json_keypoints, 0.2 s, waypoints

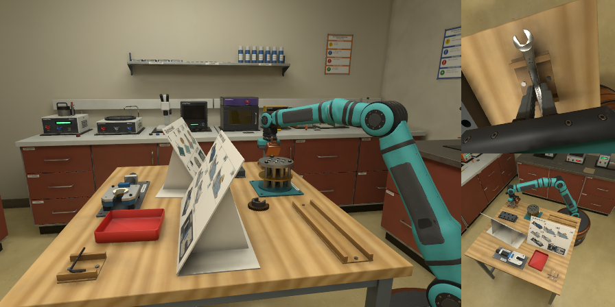R 455 -760 881, 4 -6 -100, -100 3 -4, 12. Base. Camera 869 603 1262, -16 -96 -23, -99 16 0
{"arm": {"points": [450.2, -753.4, 1000.3, 471.4, -760.6, 881.3, 439.1, -759.7, 879.9]}, "base": [0.0, 0.0, 0.000]}

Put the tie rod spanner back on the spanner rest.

{"arm": {"points": [450.7, -753.6, 999.3, 465.5, -760.3, 879.9, 445.5, -759.7, 879.1]}}
